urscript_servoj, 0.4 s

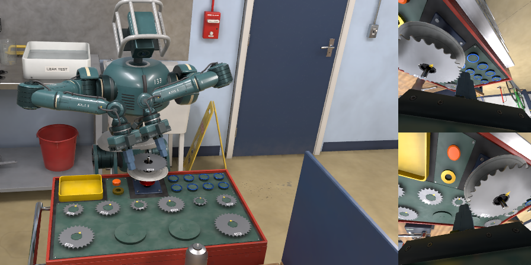R joints 109 47 -102 117 85 -69 46, 474 -132 1078, 38 18 -91, -44 90 0, 0. L joints 117 6 -105 112 86 -89 130, 403 9 1074, 48 24 -85, -44 90 0, 0. Torso joints 436. Base. Camera 1817 -489 1898, -82 37 -43, 37 93 9
servoj([1.9063, 0.8149, -1.7775, 2.0376, 1.4832, -1.1976, 0.8062]) # right
rq_move(255) # right
servoj([2.0473, 0.1036, -1.8411, 1.9614, 1.5032, -1.5616, 2.2660]) # left
rq_move(255) # left
set_torso([0.436])
set_base([0.000, 0.000, 0.0000])

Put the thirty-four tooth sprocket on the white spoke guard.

servoj([1.9010, 0.8080, -1.7740, 2.0371, 1.4868, -1.1896, 0.8088]) # right
rq_move(254) # right
servoj([2.0437, 0.1068, -1.8401, 1.9613, 1.4896, -1.5490, 2.2631]) # left
set_base([0.000, 0.000, -0.0002])
